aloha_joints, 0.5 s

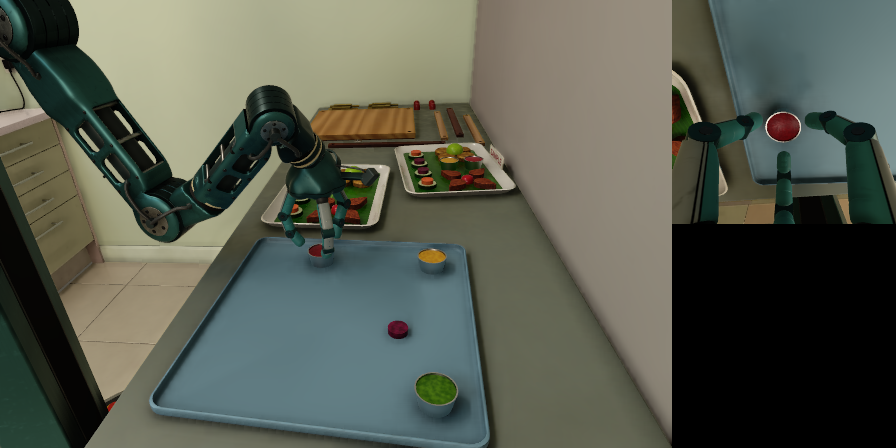R joints 35 23 112 38 -109 139, 452 -182 51, 0 1 -100, -89 -47 -1, 58, tips 0 -37 152, 32 18 152, -32 19 153. Torso joints 585. Base. Camera 287 -838 427, 25 85 -46, 95 -32 -6
[0.611, 0.409, 1.952, 0.658, -1.911, 2.418, 0.39, 0.000, -0.037, 0.152, 0.032, 0.018, 0.152, -0.032, 0.019, 0.153, 0.585, 0.000, 0.000, 0.000]

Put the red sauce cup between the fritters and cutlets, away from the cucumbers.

[0.603, 0.367, 1.913, 0.631, -1.846, 2.367, 0.39, 0.000, -0.038, 0.152, 0.032, 0.019, 0.152, -0.032, 0.019, 0.153, 0.585, 0.000, 0.000, 0.000]
